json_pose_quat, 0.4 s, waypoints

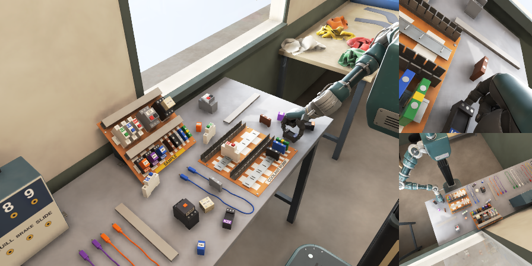R 379 -190 37, -1 0 -100, 99 -12 -1, 34, tips 15 13 124, 15 81 125, 6 43 71, -10 40 63, -21 40 57. Base. Camera 10 781 883, 51 -56 -65, -76 -65 -3
{"arm": {"position": [0.379, -0.190, 0.037], "rotation": [0.001, -0.748, -0.664, 0.003], "gripper": 0.034, "thumb": [0.015, 0.013, 0.124], "index": [0.015, 0.081, 0.125], "middle": [0.006, 0.043, 0.071], "ring": [-0.010, 0.040, 0.063], "little": [-0.021, 0.040, 0.057]}, "base": [0.000, 0.000, 0.000]}

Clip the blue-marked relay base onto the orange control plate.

{"arm": {"position": [0.379, -0.151, 0.100], "rotation": [0.001, -0.739, -0.673, 0.003], "gripper": 0.019, "thumb": [0.016, 0.032, 0.122], "index": [0.017, 0.063, 0.123], "middle": [0.006, 0.043, 0.067], "ring": [-0.010, 0.040, 0.060], "little": [-0.021, 0.040, 0.054]}}
